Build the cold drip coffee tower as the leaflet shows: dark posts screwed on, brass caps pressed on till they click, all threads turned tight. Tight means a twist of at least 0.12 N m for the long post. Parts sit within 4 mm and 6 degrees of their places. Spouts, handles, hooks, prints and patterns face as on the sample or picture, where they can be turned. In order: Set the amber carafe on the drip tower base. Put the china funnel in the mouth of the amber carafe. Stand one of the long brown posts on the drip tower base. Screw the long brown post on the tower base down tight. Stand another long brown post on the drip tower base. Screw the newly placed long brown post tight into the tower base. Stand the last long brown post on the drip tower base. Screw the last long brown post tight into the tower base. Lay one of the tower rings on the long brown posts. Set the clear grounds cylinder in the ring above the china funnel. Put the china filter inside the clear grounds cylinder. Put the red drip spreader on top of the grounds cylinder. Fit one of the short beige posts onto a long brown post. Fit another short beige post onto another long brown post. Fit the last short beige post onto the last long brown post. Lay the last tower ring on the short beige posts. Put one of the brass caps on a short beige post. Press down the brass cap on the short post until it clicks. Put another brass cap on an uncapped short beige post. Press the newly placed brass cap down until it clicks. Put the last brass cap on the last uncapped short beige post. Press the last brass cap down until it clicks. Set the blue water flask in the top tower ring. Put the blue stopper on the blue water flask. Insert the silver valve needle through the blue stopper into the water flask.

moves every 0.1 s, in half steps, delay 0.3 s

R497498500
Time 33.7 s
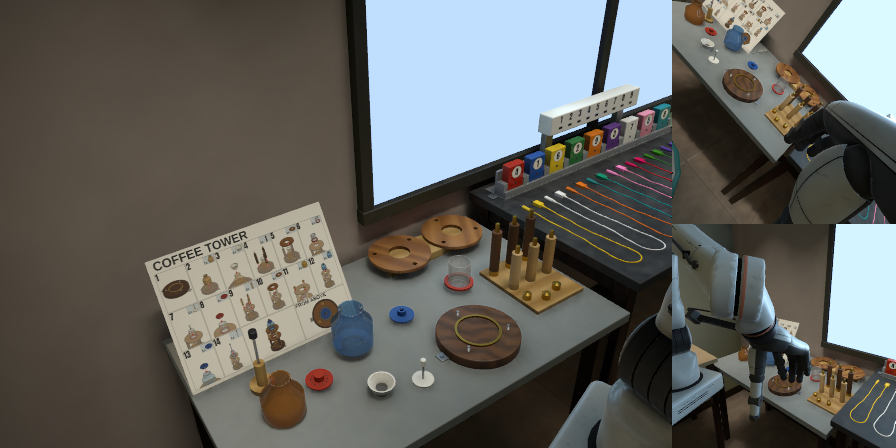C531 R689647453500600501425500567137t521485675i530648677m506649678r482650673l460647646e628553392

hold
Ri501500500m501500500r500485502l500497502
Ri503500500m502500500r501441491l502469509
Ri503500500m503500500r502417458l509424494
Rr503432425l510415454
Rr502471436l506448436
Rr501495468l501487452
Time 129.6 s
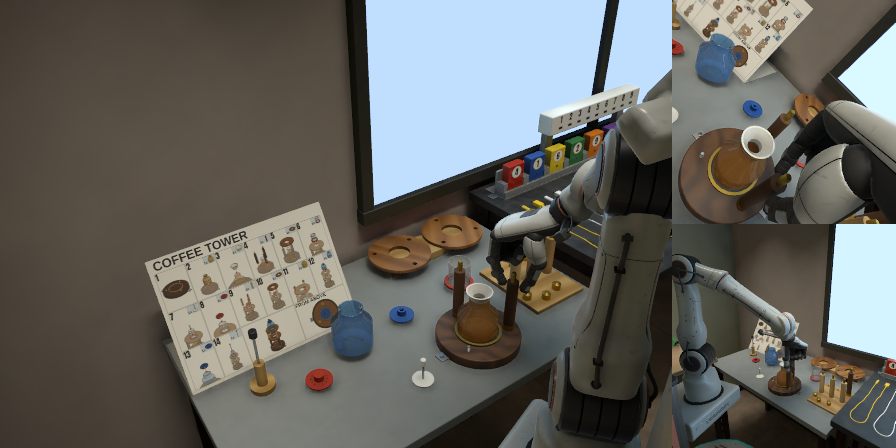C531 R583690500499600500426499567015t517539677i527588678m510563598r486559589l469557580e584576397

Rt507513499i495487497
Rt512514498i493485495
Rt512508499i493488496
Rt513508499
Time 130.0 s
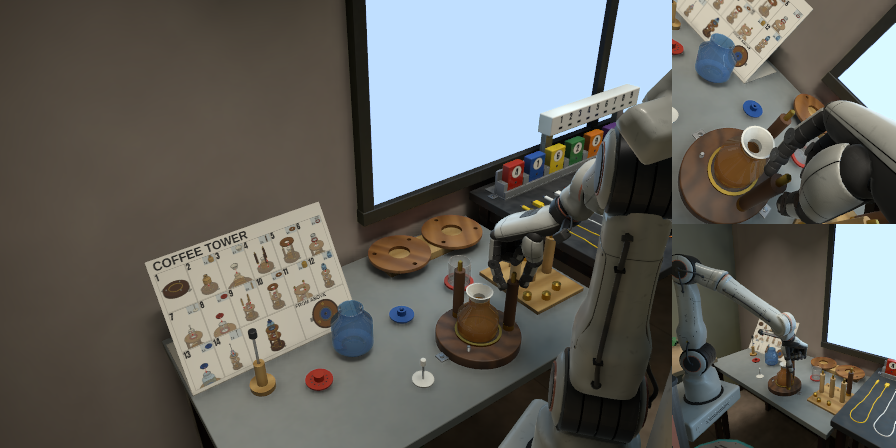C531 R583690500499600500426499567000t506551677i539579678m510563598r486559589l469557580e584576397

Rt513508498i493488495
Rt512508497i493488494
Rt513510496i493488494
Rt513512496i494487494
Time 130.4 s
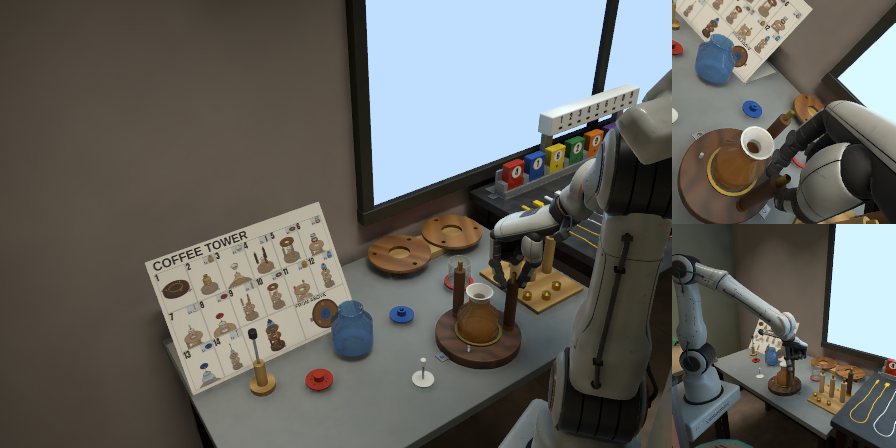C531 R583690500499600500426499567000t510551677i536579679m510563598r486559589l469557580e584576397

Rt513513496i495486495
Rt512515496i496486495
Rt511515495
Rt504498500i498502500
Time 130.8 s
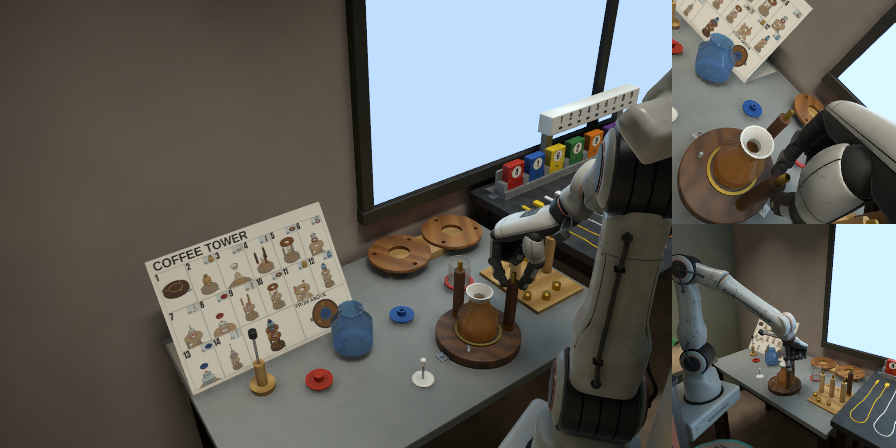C531 R584691500499600500426499567005t515546677i528582678m510563598r486559589l469557580e584576397

Rt503495500i500505500
R496498496t502495500i500506500
Rt497497500i504504500
Rt489501500i510500500
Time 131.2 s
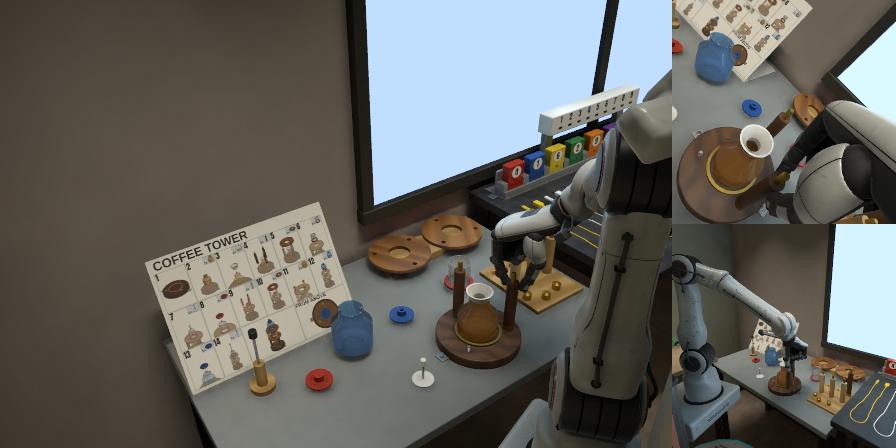C531 R584691500499600500426499567009t520543677i522584678m510563598r486559589l469557580e584576397

Rt484506500i514494500
Rt486509500i513492500
Rt494509499i506491499
Rt504512499i498489498
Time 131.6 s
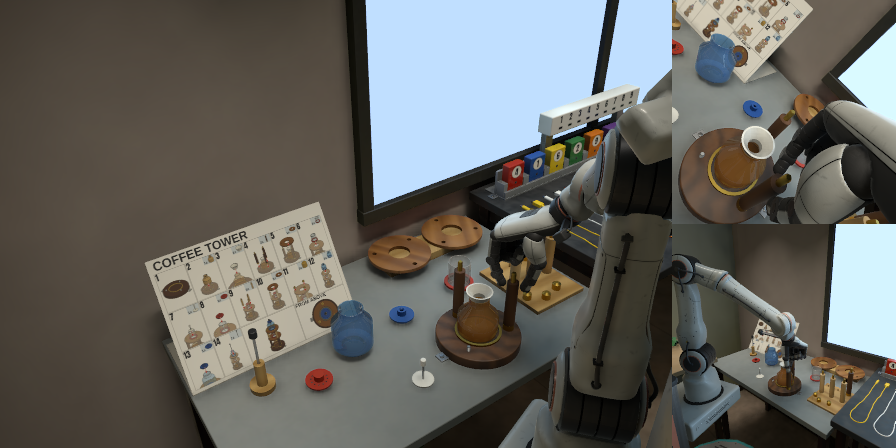C531 R583690500499600500426499567014t514540677i530587678m510563598r486559589l469557580e584576397

Rt511514498i493485496
Rt514509499i493488496
hold
Rt513508498i494489495
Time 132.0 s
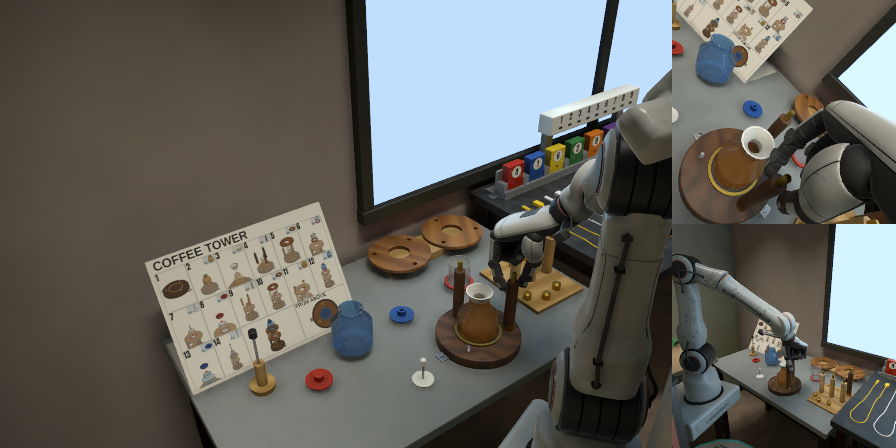C531 R583690500499600500426499567000t506552676i539578678m510563598r486559589l469557580e584576397

Rt512510497i494488494
Rt513511497i493488494
Rt513512496i493487494
Rt513513496i493486495
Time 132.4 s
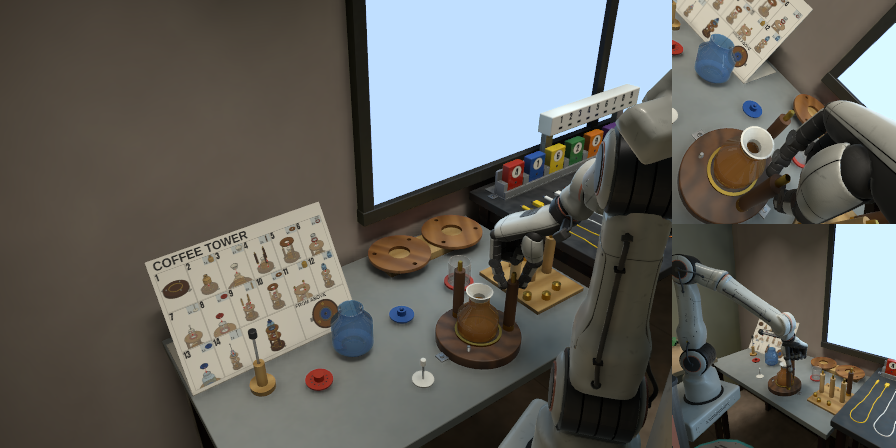C531 R583690500499600500426499567001t510549677i535580678m510563598r486559589l469557580e584576397

Rt512515495
Rt511516495i497485495
Rt504499499i497501499
Rt503497500i499504500
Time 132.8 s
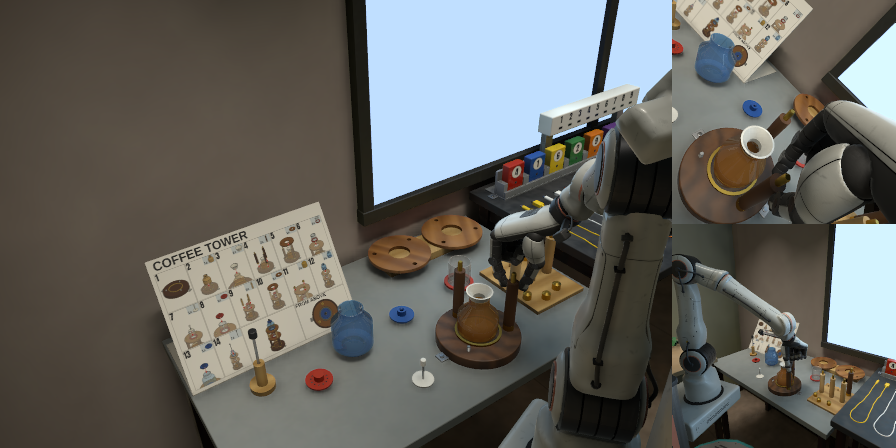C531 R583690500499600500426499567007t517545677i526583678m510563598r486559589l469557580e584576397

Rt502496500i500506500
Rt499497500i502504500
Rt492500500i508501500
Rt485504500i513496500
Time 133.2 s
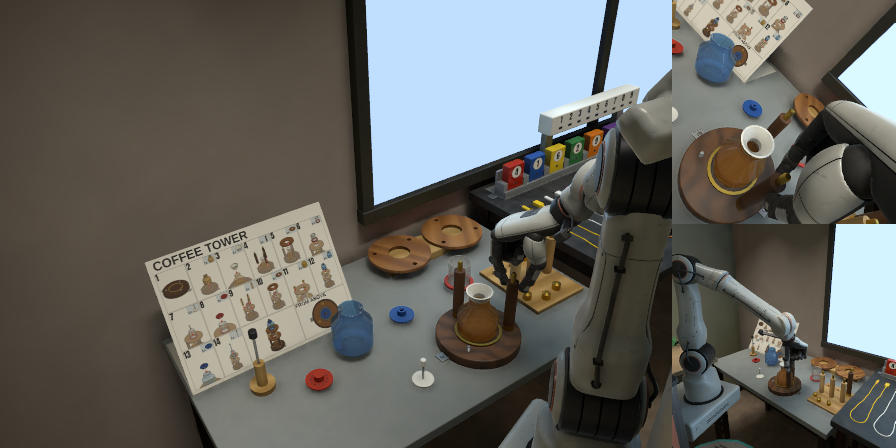C531 R584691500499600500426499567012t521541677i522585678m510563598r486559589l469557580e584576397

Rt484508500i514492500
Rt491509499i509492499
Rt501511499i501490498
Rt509513499i495487497
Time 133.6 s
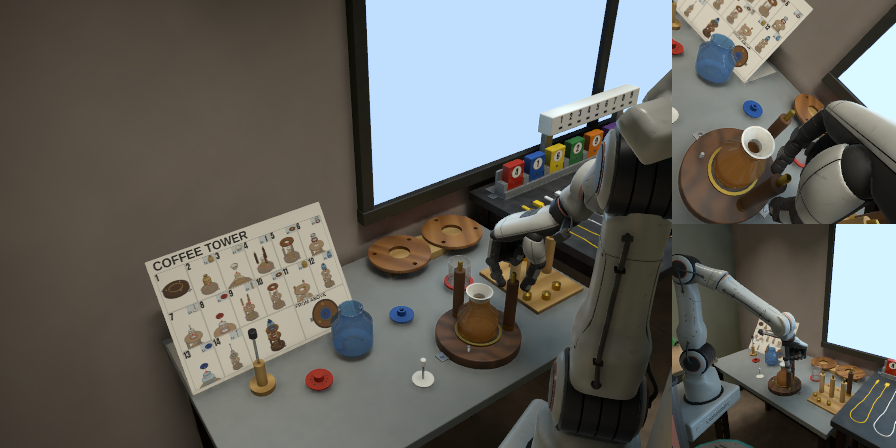C531 R583690500499600500426499567011t510542677i534586678m510563598r486559589l469557580e584576397

Rt511514498i492485495
Rt512508499i493488496
Rt513508499
Rt513508498i494489495
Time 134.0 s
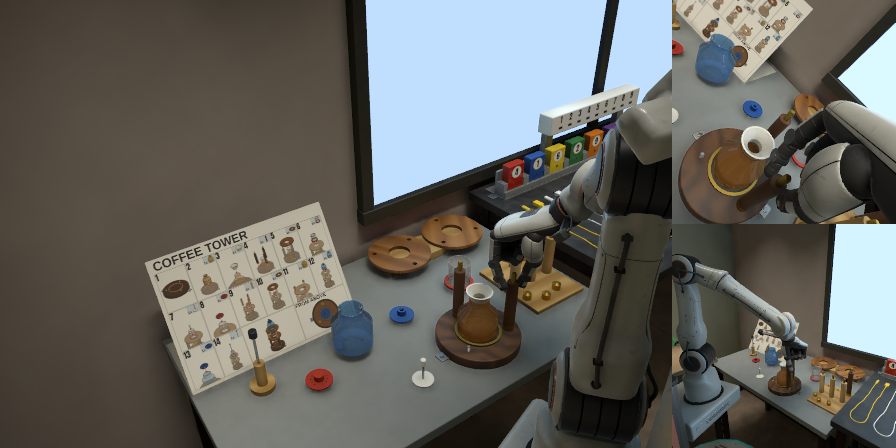C531 R583690500499600500426499567000t507552677i538578678m510563598r486559589l469557580e584576397

Rt514510497i494488494
Rt513510496i493488494
Rt513511496i493487494
Rt513513496
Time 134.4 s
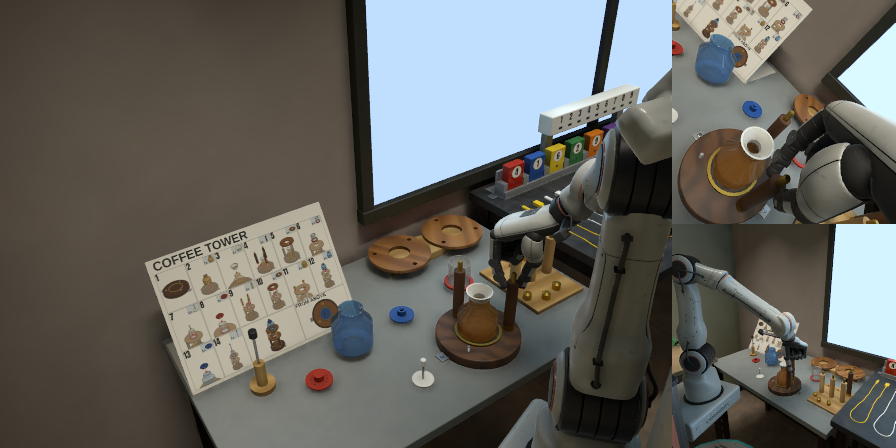C531 R583690500499600500426499567000t511550677i534580678m510563598r486559589l469557580e584576397

Rt512515495i497485494
Ri498485495
Rt503498500i497502500
Rt501496500i499505500
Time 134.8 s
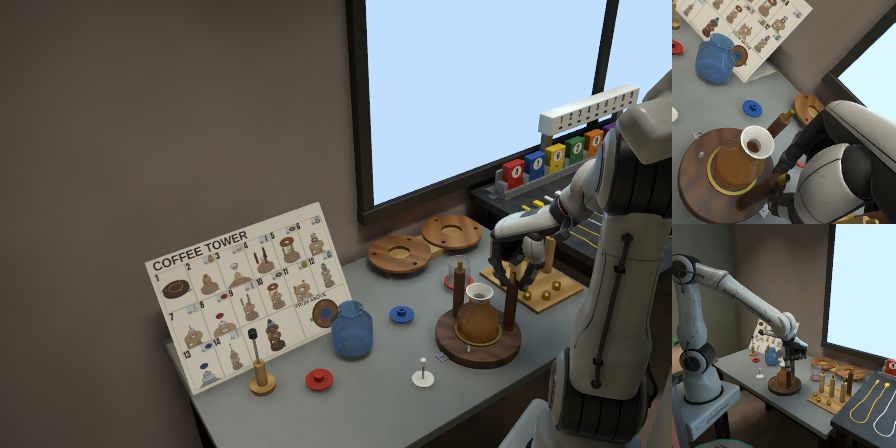C531 R584690500499600500426499567007t518545677i526583678m510563598r486559589l469557580e584576397

Rt500496500i501506500
Rt495498500i505503500
Rt488502499i511499500
Rt484506500i515494500
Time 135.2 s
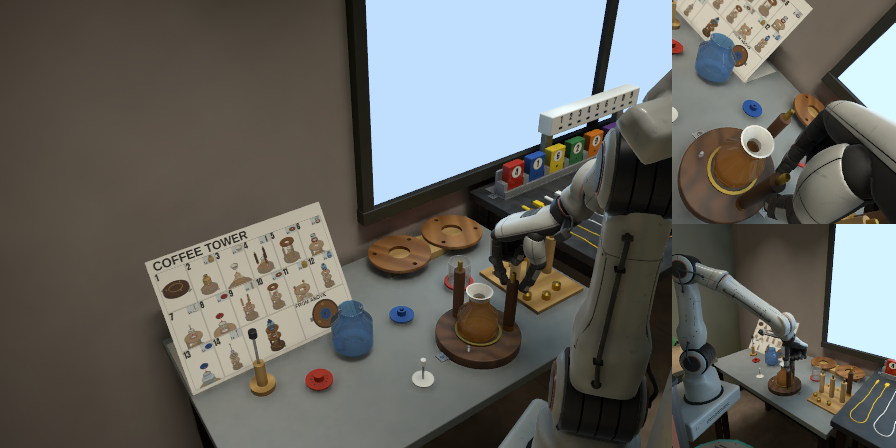C531 R584690500499600500426499567013t521541677i522586678m510563598r486559589l469557580e584576397

Rt487508500i512492500
Rt496510500i504491499
Rt506513499i496488497
Rt512515498i493485496
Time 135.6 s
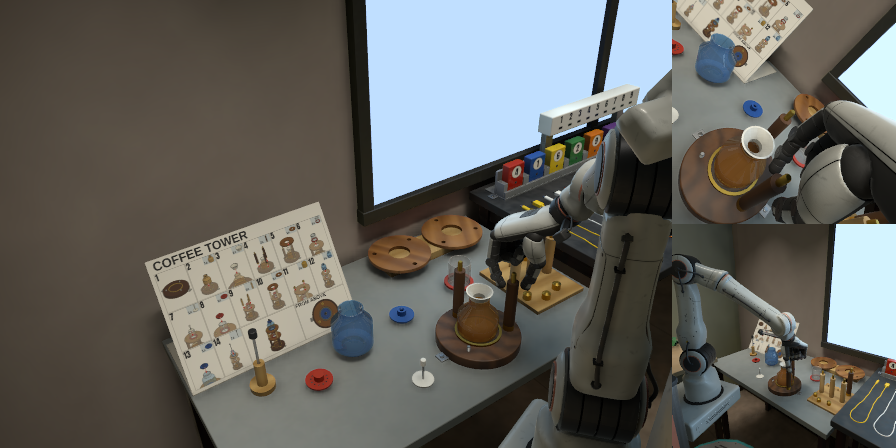C531 R583690500499600500426499567009t507544677i537584678m510563598r486559589l469557580e584576397

Rt513508499i493488496
hold
Rt513508498i494489495
Rt513510497i494488495
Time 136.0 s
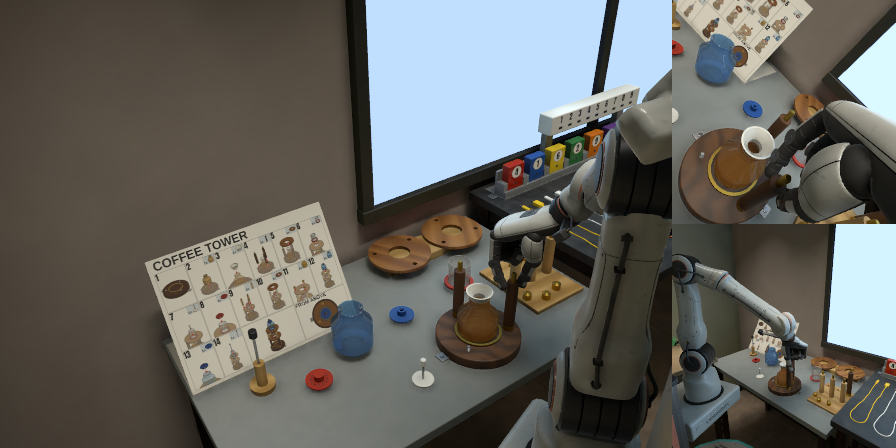C531 R583690500499600500426499567000t507552677i538578678m510563598r486559589l469557580e584576397

Rt513511496i493488494
Rt513511496i493487494
Rt513513496i494487494
Rt512514496
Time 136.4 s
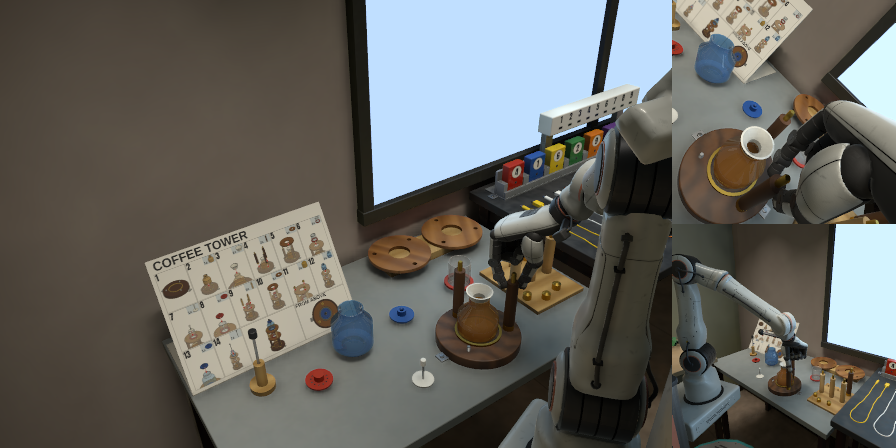C531 R583690500499600500426499567002t512549677i533580678m510563598r486559589l469557580e584576397

Rt511516495i498486495
Rt504499499i497501500
Rt503496499i499504500
Rt502495500i500506500
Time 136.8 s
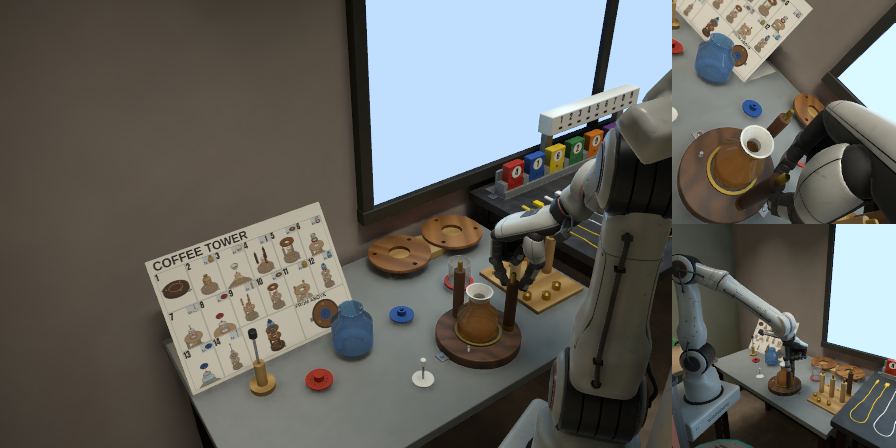C531 R584691500499600500426499567007t518545677i524583678m510563598r486559589l469557580e584576397

Rt498497500i503504500
Rt491500500i509501500
R500500500t485505500i514495500
Rt485508500i514492500
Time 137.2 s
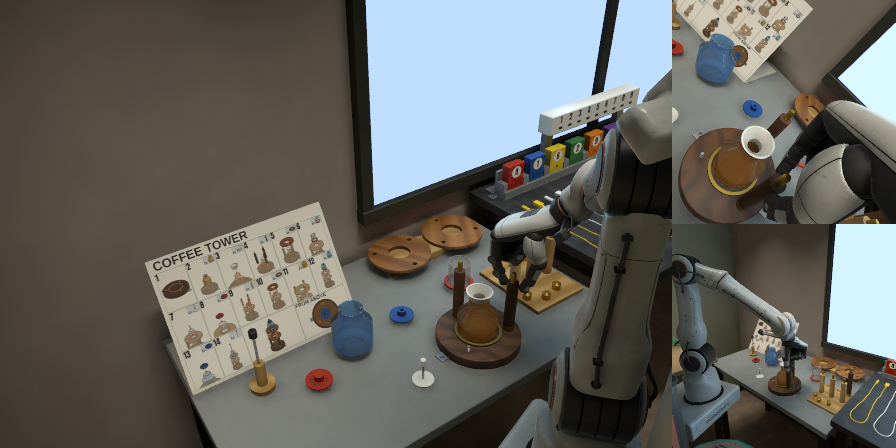C531 R583690500499600500426499567014t521540676i523587678m510563598r486559589l469557580e584576397

Rt492509500i507492500
Rt502511499i499490498
Rt510514498i493486496
Rt512514498i493484495
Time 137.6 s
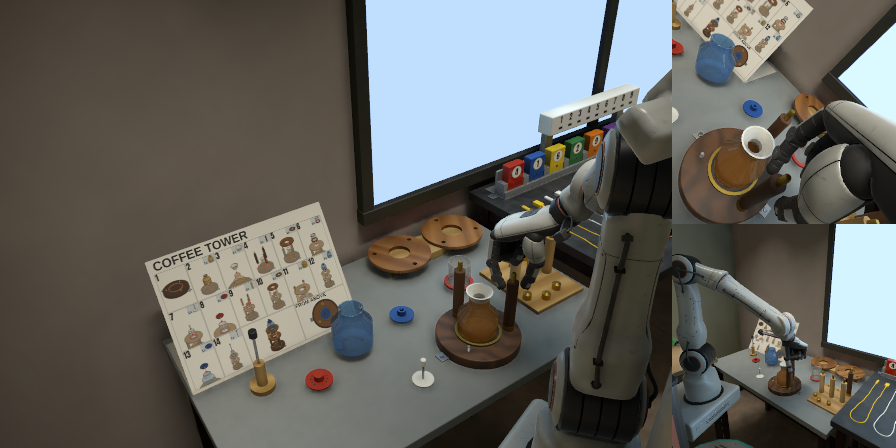C531 R583691500499600500426499567006t505545677i539582678m510563598r486559589l469557580e584576397

Rt512508499i494488496
Rt513508499i494489495
Rt513508498i493489495
Rt514509497i493488494
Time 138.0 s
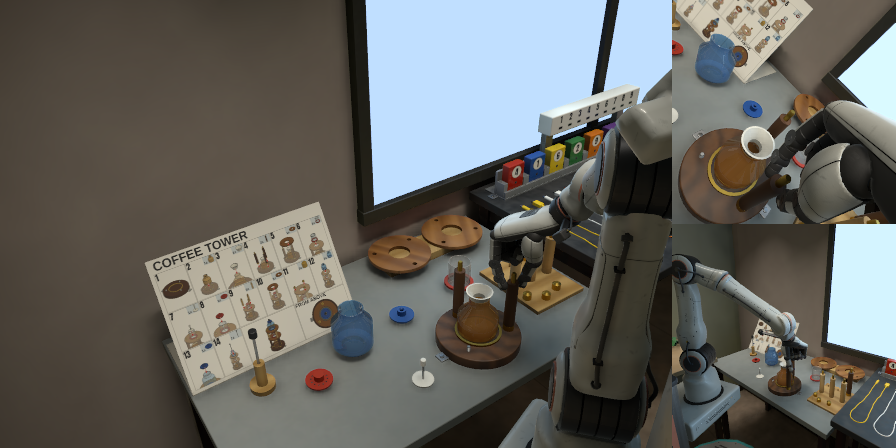C531 R583690500499600500426499567000t507552676i538578678m510563598r486559589l469557580e584576397

Rt514511496i493487494
Rt514512496i494486494
Rt513514495i496486494
Ri497485494
